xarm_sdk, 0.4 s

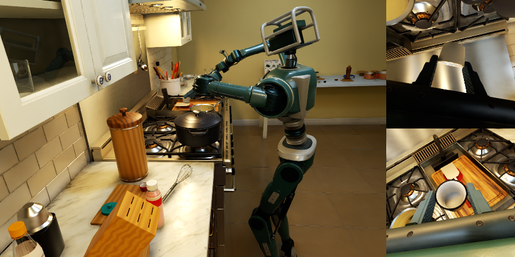R 583 -260 1238, 82 0 -57, 0 -100 0, 57. L 593 63 1155, 76 36 -54, -17 91 37, 46. Base. Camera -240 1334 1565, 50 -78 -38, -86 -51 -6
right.set_servo_cartesian([582.8, -259.6, 1237.9, 179.7, -55.5, 0.2])
right.set_gripper_position(440)
left.set_servo_cartesian([593.0, 63.4, 1155.0, 145.4, 48.7, 163.2])
left.set_gripper_position(356)
base.move(0.0, 0.0, 0.0)

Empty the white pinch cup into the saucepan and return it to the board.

right.set_servo_cartesian([582.8, -259.7, 1238.4, 179.7, -55.6, 0.2])
right.set_gripper_position(404)
left.set_servo_cartesian([601.0, 93.0, 1155.9, 180.1, 54.6, 209.9])
left.set_gripper_position(320)
base.move(-0.1, 0.1, 0.0)
